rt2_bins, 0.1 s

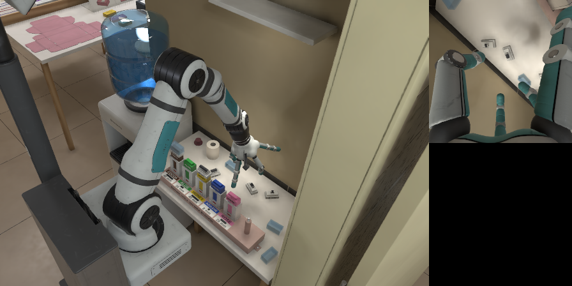R 596 58 178, 31 -10 -94, 14 99 -6, 85, tips 0 -56 147, 113 -37 129, 27 38 147, -28 39 147, -111 -36 131. Base. Camera -191 -551 1185, 51 53 -68, 74 -68 3

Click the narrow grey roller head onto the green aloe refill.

0 130 128 128 138 131 95 149 128 131 128 128 128 128 128 128 128 130 126 128 128 128 128 128 128 128
